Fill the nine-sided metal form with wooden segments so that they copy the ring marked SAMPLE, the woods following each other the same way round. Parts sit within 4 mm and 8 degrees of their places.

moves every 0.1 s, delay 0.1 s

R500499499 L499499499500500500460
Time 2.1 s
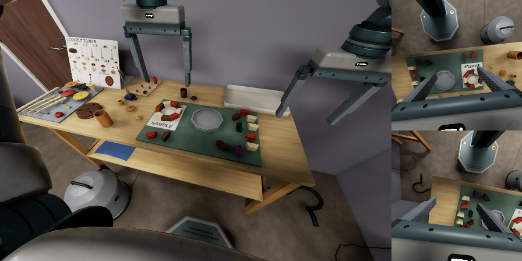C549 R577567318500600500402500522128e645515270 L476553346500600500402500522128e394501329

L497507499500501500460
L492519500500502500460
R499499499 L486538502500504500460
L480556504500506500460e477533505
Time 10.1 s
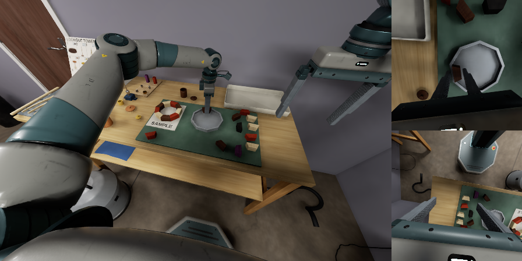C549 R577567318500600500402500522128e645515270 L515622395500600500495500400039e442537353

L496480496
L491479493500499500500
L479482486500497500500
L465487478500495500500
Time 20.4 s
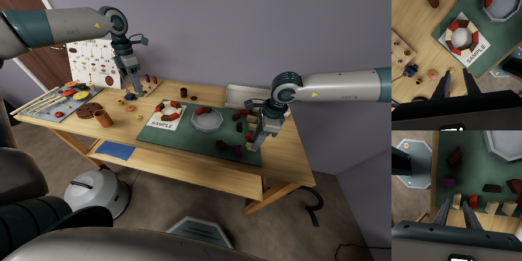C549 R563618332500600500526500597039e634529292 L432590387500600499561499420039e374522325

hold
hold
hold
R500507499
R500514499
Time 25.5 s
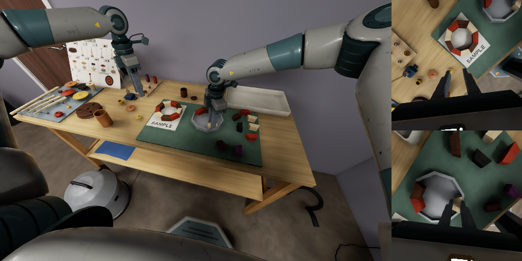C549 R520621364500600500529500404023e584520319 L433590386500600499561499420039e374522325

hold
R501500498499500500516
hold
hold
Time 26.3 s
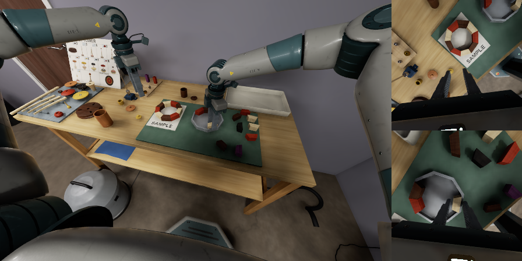C549 R520621363500600499529499404039e585520320 L433590386500600499561499420039e374522325

R509479503501498500500
R520482509500496500500
R534487517500494500500
R549491524500491500500
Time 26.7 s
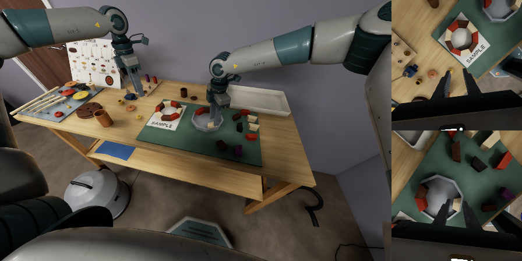C549 R523615365500600500532500405039e587517318 L433590386500600499561499420039e374522325

R561496530500488500500
R566499532500487500500
R565504532500487500500
R557508527500489500500
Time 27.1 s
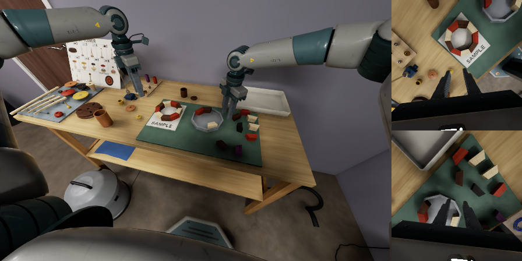C549 R541614374500600500543500410039e596520316 L433590386500600499561499420039e374522325

R545512521500491500500
R531511514
R517508507
hold
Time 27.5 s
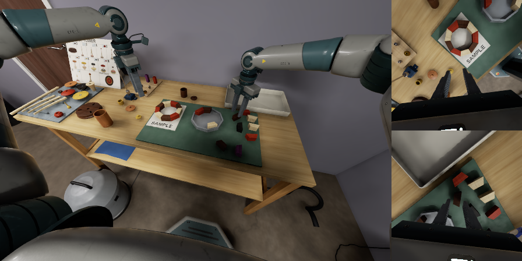C549 R554617381499600499551499414039e602526315 L433590386500600499561499420039e374522325

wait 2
R501499499
hold
R501503499
R500510499501499500500
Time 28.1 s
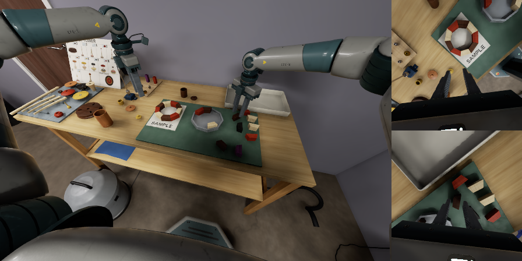C549 R556618382500600499552499414039e603527315 L433590386500600499561499420039e374522325

R500515499
R500515499
R500510499501500500500
hold
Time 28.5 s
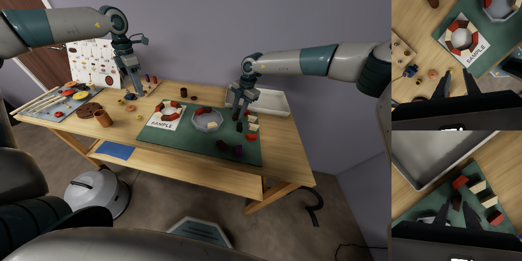C549 R556622382500600500552500415039e603529315 L433590386500600499561499420039e374522325

R500502498501500500461
hold
R501500499500500500500
hold
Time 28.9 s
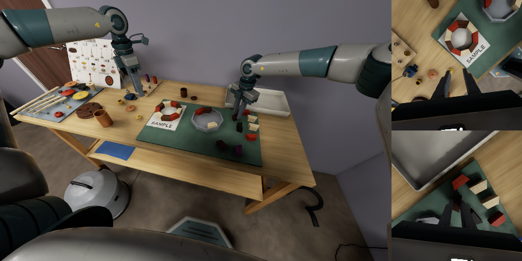C549 R555623382500600501552501415023e603530315 L433590386500600499561499420039e374522325

hold
hold
R501490499
R500480498
R494470496500497500500
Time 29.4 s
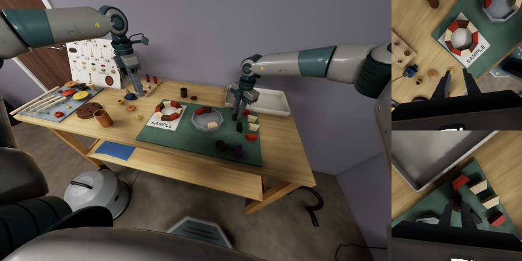C549 R555623382500600500552500415023e603530315 L433590386500600499561499420039e374522325

R486466492500493500500
R471470487500486500500e485482502
R456477482500479500500
R445488478500474500500
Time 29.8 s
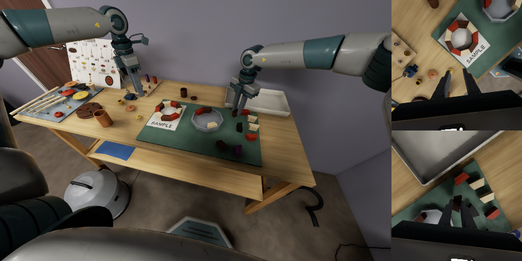C549 R552614380500600500557500418023e602524314 L433590386500600499561499420039e374522325

R441497476499472500500
R449504478499476500500
R461506483500481501500
R476505489500488501500
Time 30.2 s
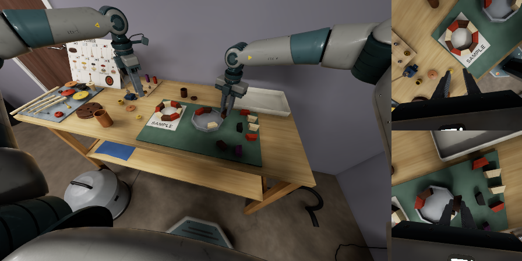C549 R535612374501600500578499437023e594522317 L433590386500600499561499420039e374522325

hold
R496501496
hold
hold
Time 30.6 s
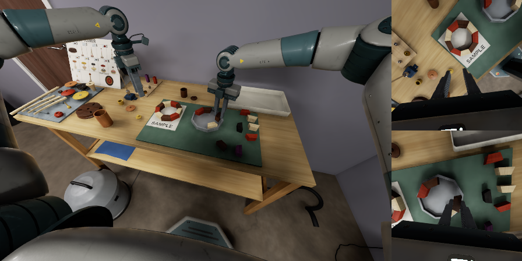C549 R528613372500600500584500446023e591523318 L433590386500600499561499420039e374522325

hold
R500507498
R499515498
R499520497
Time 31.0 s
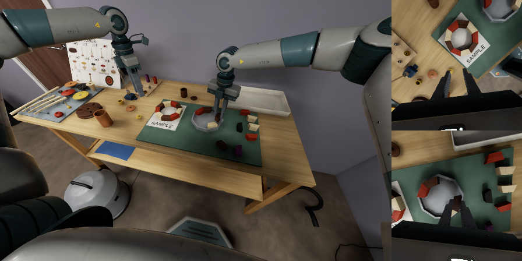C549 R528614372500600500584500446023e591523318 L433590386500600499561499420039e374522325

R500519497
R501515495
R502511495
R502506495
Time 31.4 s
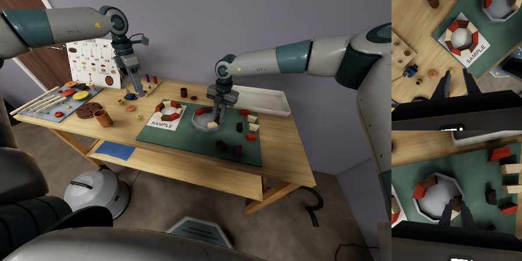C549 R528620371500600500584500446023e591526319 L433590386500600499561499420039e374522325

R502503497
hold
hold
R501501498500500500516
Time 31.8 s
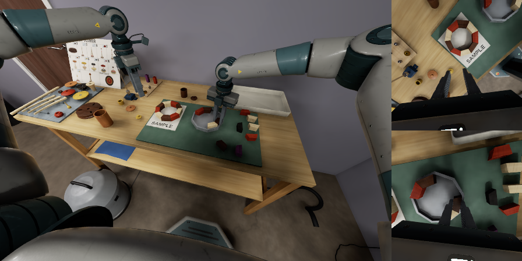C549 R528621370500600500584500446023e592527319 L433590386500600499561499420039e374522325

hold
hold
R501498499
R501496499
R500489499
